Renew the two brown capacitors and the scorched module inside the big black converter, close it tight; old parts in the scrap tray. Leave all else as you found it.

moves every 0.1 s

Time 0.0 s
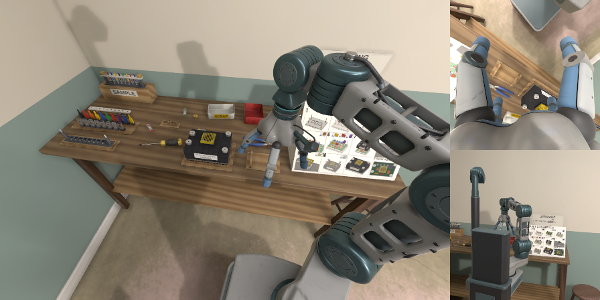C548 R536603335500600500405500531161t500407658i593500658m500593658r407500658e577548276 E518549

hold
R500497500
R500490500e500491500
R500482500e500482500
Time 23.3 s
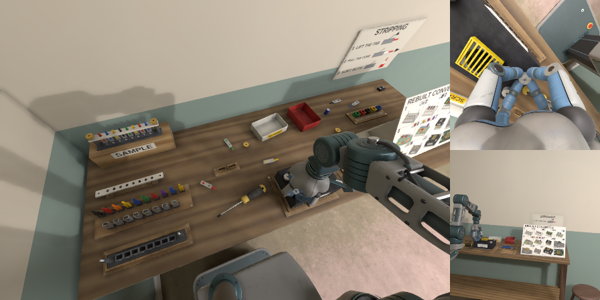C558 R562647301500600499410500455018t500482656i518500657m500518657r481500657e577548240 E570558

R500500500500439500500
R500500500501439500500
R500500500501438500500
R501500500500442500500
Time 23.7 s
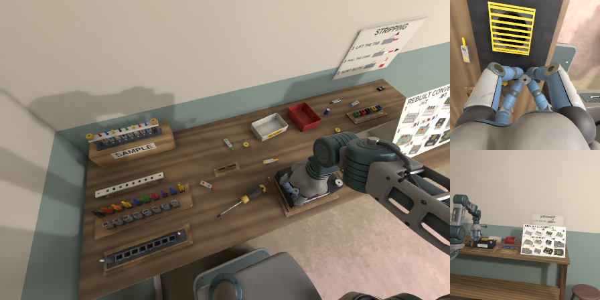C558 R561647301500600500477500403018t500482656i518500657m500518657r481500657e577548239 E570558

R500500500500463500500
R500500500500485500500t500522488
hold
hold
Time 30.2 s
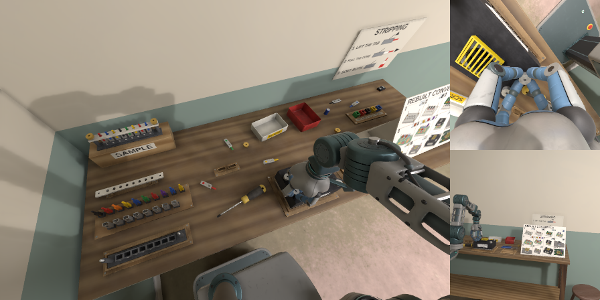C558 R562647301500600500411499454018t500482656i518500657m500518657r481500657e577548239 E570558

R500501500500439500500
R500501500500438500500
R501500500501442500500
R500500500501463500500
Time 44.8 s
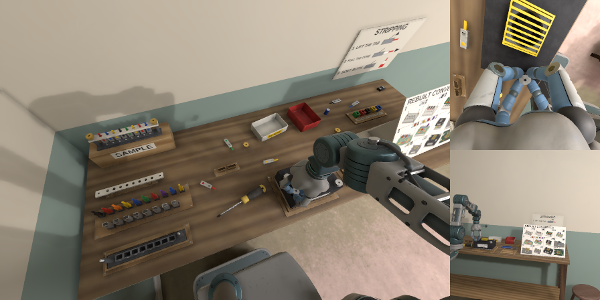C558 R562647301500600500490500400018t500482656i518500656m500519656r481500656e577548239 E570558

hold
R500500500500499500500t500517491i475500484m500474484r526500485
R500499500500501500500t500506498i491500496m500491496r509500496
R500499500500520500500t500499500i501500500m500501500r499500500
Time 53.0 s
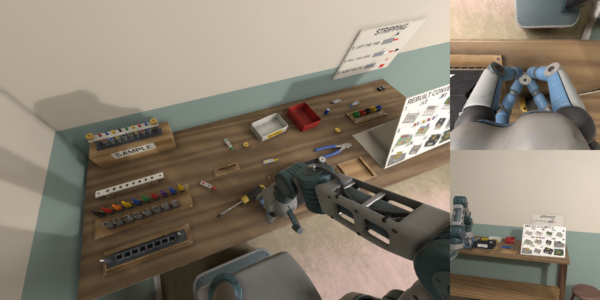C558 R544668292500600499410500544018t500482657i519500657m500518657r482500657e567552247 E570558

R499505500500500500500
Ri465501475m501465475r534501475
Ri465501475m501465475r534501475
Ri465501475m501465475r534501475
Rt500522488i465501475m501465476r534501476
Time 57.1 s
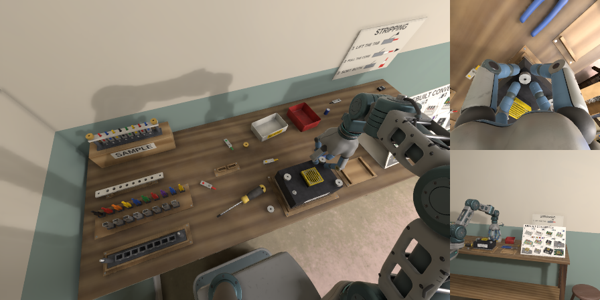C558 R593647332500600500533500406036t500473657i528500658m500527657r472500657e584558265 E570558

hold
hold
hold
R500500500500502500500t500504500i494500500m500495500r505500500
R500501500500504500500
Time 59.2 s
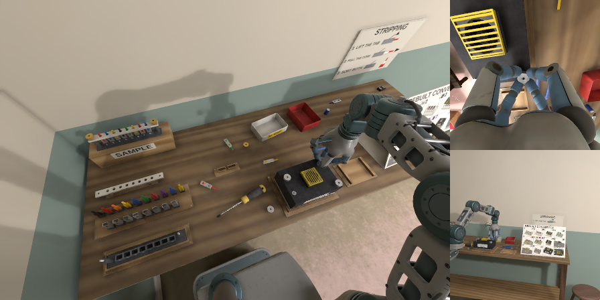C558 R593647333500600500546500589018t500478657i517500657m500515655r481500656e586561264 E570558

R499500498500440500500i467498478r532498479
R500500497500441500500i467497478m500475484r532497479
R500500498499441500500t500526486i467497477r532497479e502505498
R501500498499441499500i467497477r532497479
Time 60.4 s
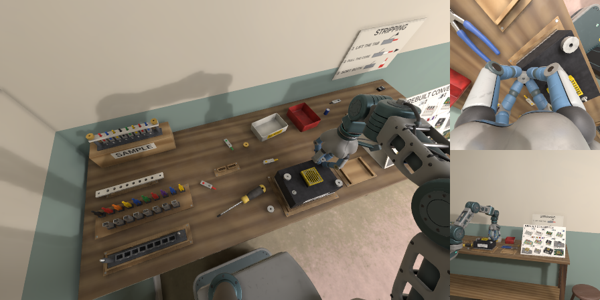C558 R593647332500600499413500451018t500478657i518500657m500515655r482500656e587563263 E570558

R502501502500441500500i466495476m500477485r532495478
R501501503501444500500i466495476r532495478
R501501503501464500500i466495476r532495478
R500500503501486500500i466495476m500477486r532495478
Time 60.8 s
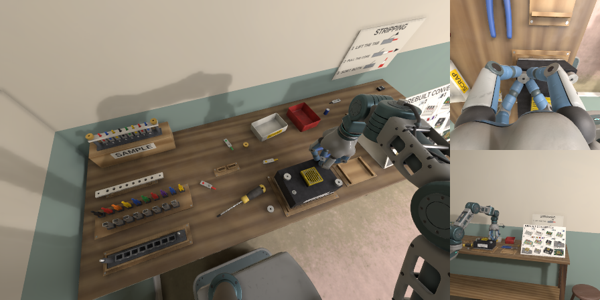C558 R593647332500600500458500409018t500478657i518500657m500515655r481500656e587564262 E570558

R500500503i466495476r532495478
Ri466494476r532494478
Ri466494476m500478486r532494478
R500501503500499500500t500514494i482497490m500488494r518497491
R500500503500497500500t500499500i499500500m500499500r499500500
R500500503501511500500t500498500i502500500m500502500r498500500
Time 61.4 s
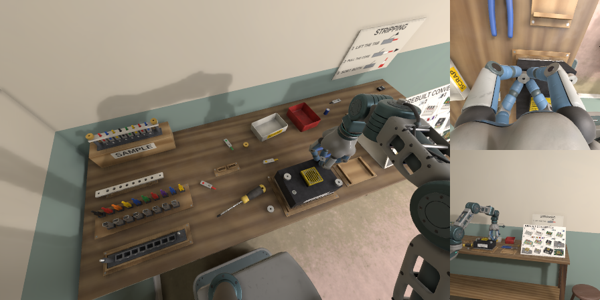C558 R593647332500600499462499407020t500478657i519500657m500516656r481500657e587564263 E570558

R500501503501536500500t500496500i504500500m500504500r496500500
R500501502500555500500t500496499m500503499r496500499
R500500501500563500500t500498500m500502499
R501500500500564500500i502500499
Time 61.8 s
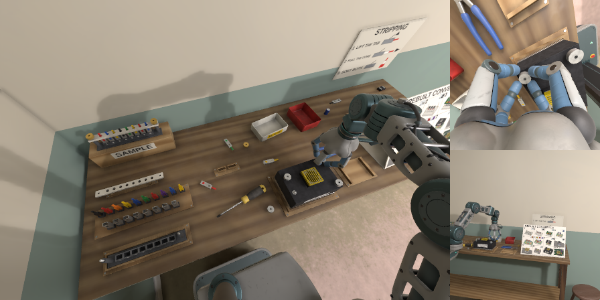C558 R593647332500600500413500450029t500473656i522500657m500521656r476500656e587563263 E570558

R500500500500563500500t500501500e500500500
R501500500500562500500i504500500m500503500r499500501
R500500499500562500500t500500501m500505501r498500501
R500499500500563500500t500499501i503500501m500505502r498500501
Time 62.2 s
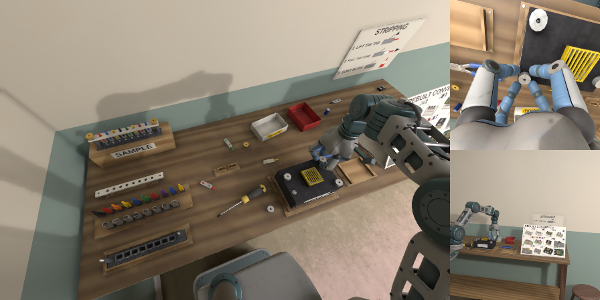C558 R593647332500600500407500537030t500474657i525500657m500523656r475500656e587563263 E570558

R500500500500563500500m500504502r498500501
R500500500500562500500
R500500499500562500500t500499500i501500500
R500500500500562500500m500501500e500500500
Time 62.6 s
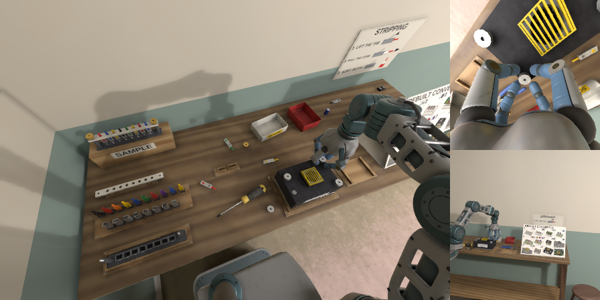C558 R593647332500600500471500596035t500473657i527500657m500526657r473500657e586561263 E570558

R501500500500562501500
R501500500500562501500
R500500500500563500500
R499500500500563500500
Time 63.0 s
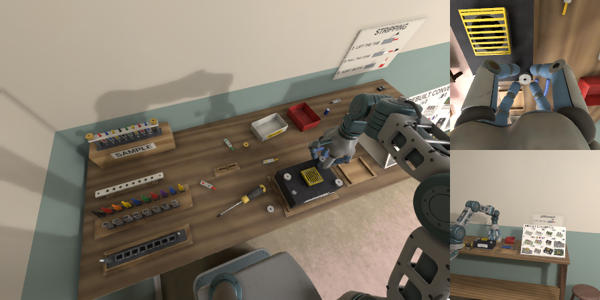C558 R593647332500600500547500588036t500473657i527500657m500527657r473500657e586561264 E570558

R500500499500562500500
R501500500500562500500
R500500500500562500500e500500500
R499500500500563500500
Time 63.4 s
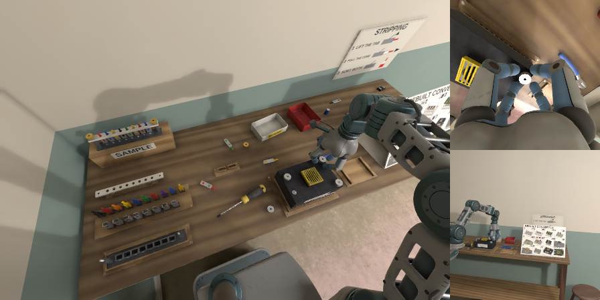C558 R593647332500600500600500507036t500473657i527500657m500527657r473500657e585560264 E570558

R499500500500563500500
R500500500500562500500
R500500500500562500500
R501500499500562500500
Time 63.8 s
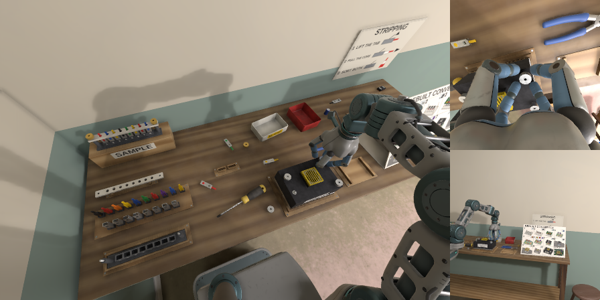C558 R593647332500600500575500434036t500473657i527500657m500527657r473500657e585558264 E570558

R500500500500563499500
R500500500500549499500
R500500500500525500500r499500500
R500500500500507500500
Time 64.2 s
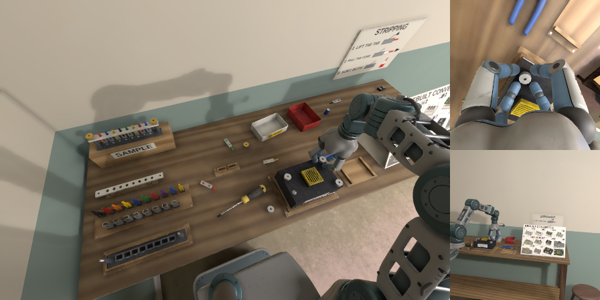C558 R593647332500600500507500400036t500473657i527500657m500527657r473500657e584557265 E570558

R500500500
hold
Rt500505500i495500500m500496500r504500500
R500500500500502500500
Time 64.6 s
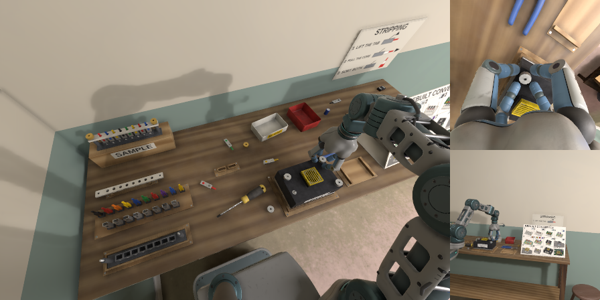C558 R593647332500600500507500400034t500473657i527500657m500527657r473500657e583557265 E570558

R500500500500503500500t500505500m500495500r505500500
R500500500500503500500t500505500i495500500m500495500r505500500
Rt500505500i495500500m500495500r504500500
Rt500505500i495500500m500495500r505500500
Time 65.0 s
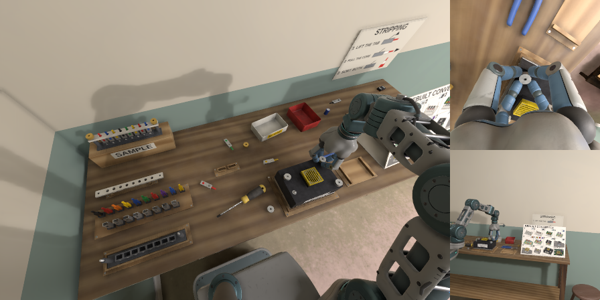C558 R593647332500600500503500400023t500479658i521500658m500521657r479500657e583557265 E570558

R500500499500496500500t500499500i501500500m500501500r505500500
R500501499500475500500t500506498i492500497m500493497r506500498
R500501499500452500500t500515492i478500488m500479489r519500489e504505497
R501501500500440500500t500523486i466500478m500468479r530500480
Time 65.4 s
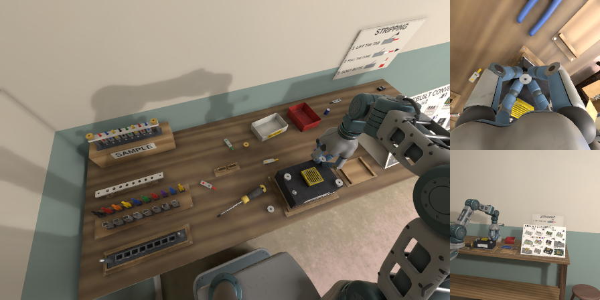C558 R593647332500600500536500407020t500481658i520500658m500520657r482500657e584558265 E570558

R501500499500438500500t500524485i464500475m500465476r533500477
R500500500500437500500
R500499500500437500500i465500476m500466477r532500478
R500499500500437501500t500521488i468500480m500469480r529500481
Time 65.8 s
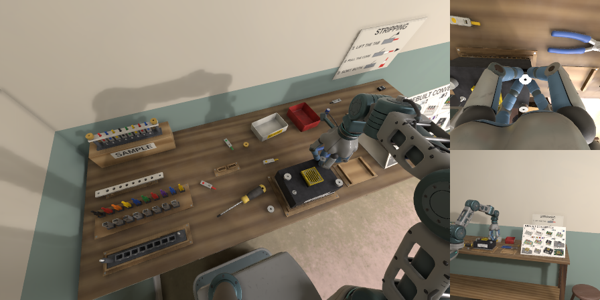C558 R593647332501600500595500470018t500482657i519500657m500519657r482500657e585559264 E570558

R500500500500438501500t500523486i465500476m500466477r532500477
R500500500500437500500
R500499500500437500500r532500478
R499499500500437500500
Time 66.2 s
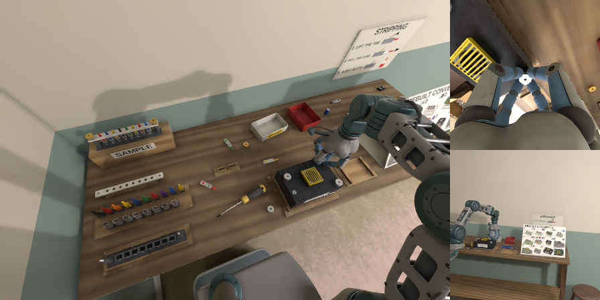C558 R593647332500600500583500556018t500482657i519500657m500519657r482500656e585560264 E570558

R499500500500438500500
R499500500500438500500e503506500
R499500500499437500500
R499500500500437500500
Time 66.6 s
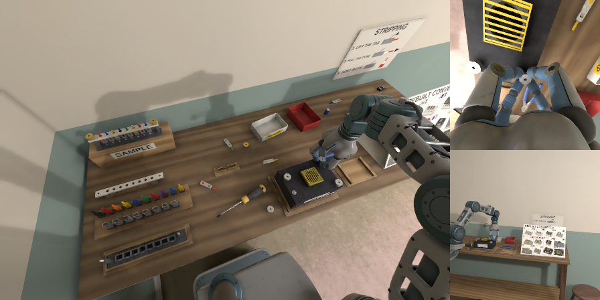C558 R593647332500600500508500600018t500482657i519500657m500519657r482500657e586562263 E570558

R498500500500437500500
R498500500500437500500
R498500500500437500500
R499500499500437499500
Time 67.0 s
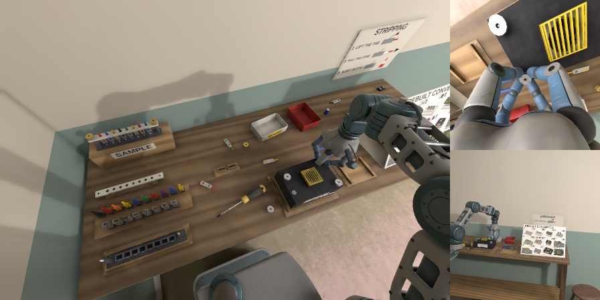C558 R593647332499600500427499568018t500482657i519500657m500518657r482500657e587562263 E570558

R499500499500437499500
R499500499500438500500
R499500499499438500500
R499500499500438500500e501505499
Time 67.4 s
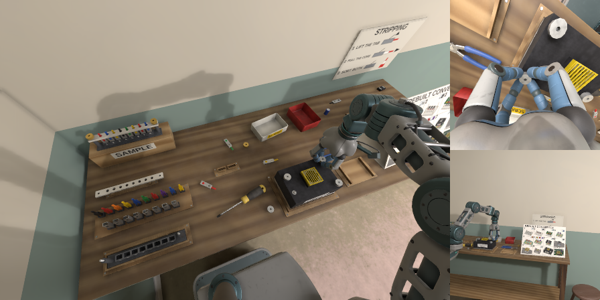C558 R593647332500600500401500485018t500482657i519500657m500519657r482500657e587563263 E570558

R500500499500437500500
R500500498500437500500
R500500499500442499500
R500500499500463500500
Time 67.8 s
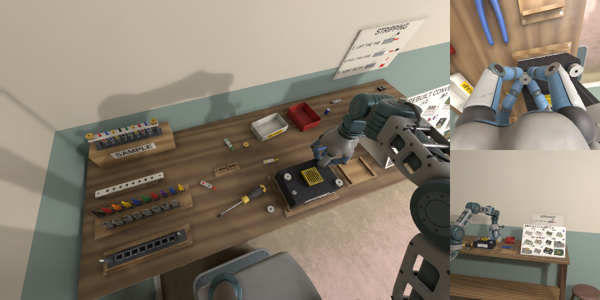C558 R593647332500600500448500414018t500482657i519500657m500518657r483500656e587564263 E570558

R500500499500485500500
Rt500522487m501466477r532500477
Rt500520489i468500479m501469480r529500480
Rt500517492i473500484m502474485r524500485
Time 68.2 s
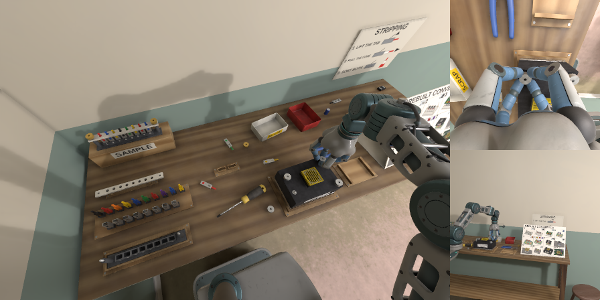C558 R593647332500600500460500408018t500482657i519500657m500519657r482500656e587564263 E570558

R500500499500499500500t500509496i486500493m501486493r513500493
R500500499500497500500t500500499i499500500m500499500r501500500
R500500499500511500500t500498500i502500500m500502500r498500500
R501500499500536500500t500497500i504500500m500504500r496500500
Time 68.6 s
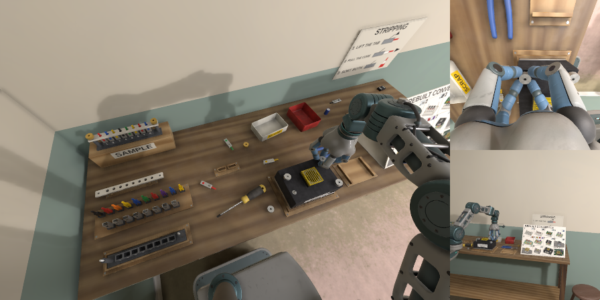C558 R593647332500600500450500413023t500479657i521500658m500520657r480500657e587564263 E570558

R501500499500555500500t500494500i506500500m500507500r493500500
R500500500500561500500t500493500i507500500m500507500r492500500
R499500500500562500500t500495500i505500500m500505500e500500500
R500500500500563500500t500498500m500502500r497500500
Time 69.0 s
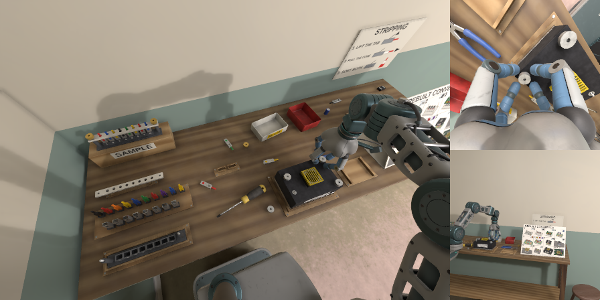C558 R593647332500600500402500482036t500472657i527500657m500527657r472500657e587563263 E570558

R501500500500563500500i502500500
R499500501500562500500i501500500r501500500
R499500501500562500500i500500501
R500500500500562500500i499500500
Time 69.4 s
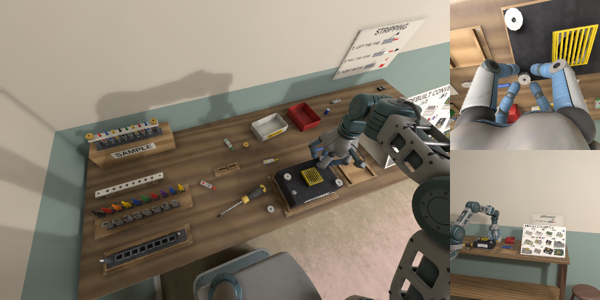C558 R593647332500600500418500557036t500472657i528500657m500527657r472500657e586562263 E570558

R501500500500563500500
R500500500500563500500e500500500
R499500500500562500500
R500500499500562500500
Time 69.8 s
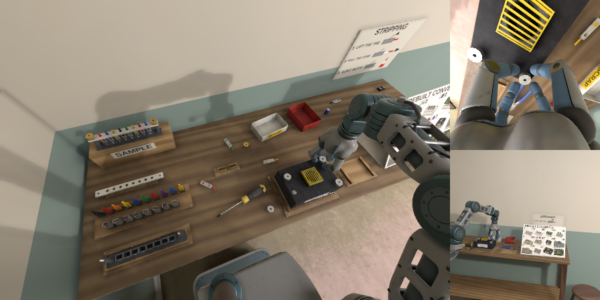C558 R593647332500600500504500600036t500472657i527500657m500527657r473500657e586562263 E570558

R501500500500562500500
R501500500500563500500
R500500499500563500500
R500499500501562500500
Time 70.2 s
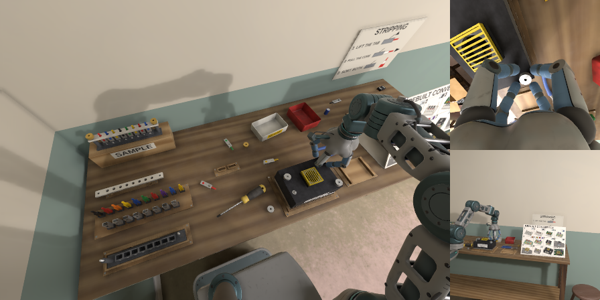C558 R593647332500600500581500558036t500472657i527500657m500527657r473500657e585560264 E570558

R500499500501562500500
R500500500500562500500e500500501
R500500500500562500500
R500500499500562500500
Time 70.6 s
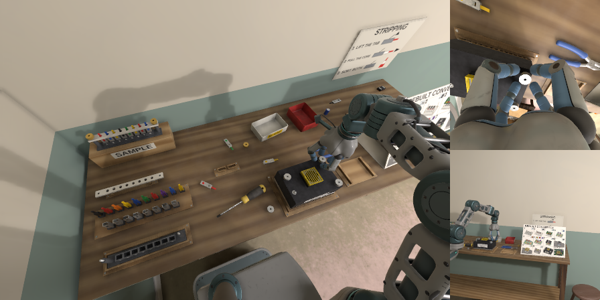C558 R593647332500600500596500473036t500472657i527500657m500527657r473500657e585560264 E570558

R500500499500563500500
R500500500500563500500
R500500500501562500500
R500500500500562500500
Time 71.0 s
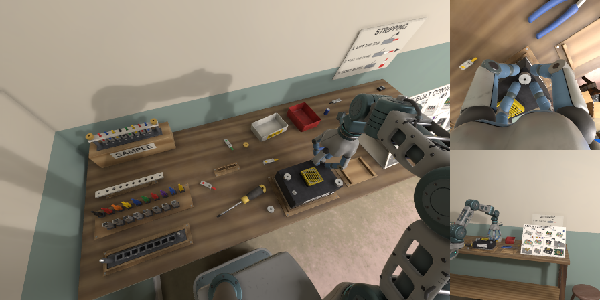C558 R593647332500600500539500408036t500472657i527500657m500527657r473500657e584558265 E570558

R500499500500549500500
R500500500500525500500
R500500500500507500500
hold
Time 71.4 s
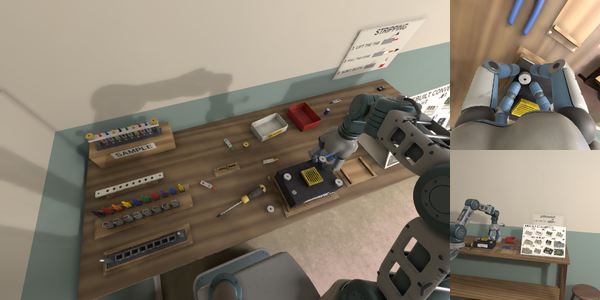C558 R593647332500600500506500400036t500472657i527500657m500527657r473500657e583557265 E570558

hold
R500500500500502500500t500504500i496500500m500496500r504500500
R500499499500503500500
R500500500500503500500t500504500i496500500m500496500r504500500
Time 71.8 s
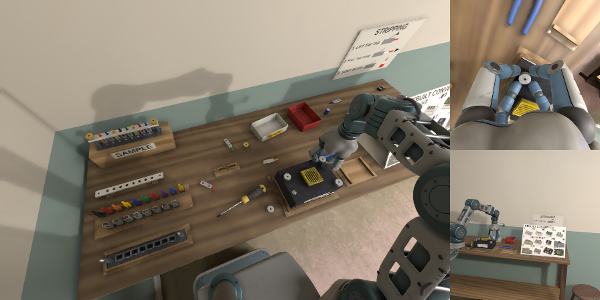C558 R593647332500600500504500400030t500476657i524500657m500524657r476500657e583557265 E570558

R500500500t500505500i495500500m500496500r504500500
Rm500496500r504500500
R500500500500496500500t500505500i495500500m500496500r504500500
R500500499500475500500t500499500i498500500m500496500r504500500e503503497
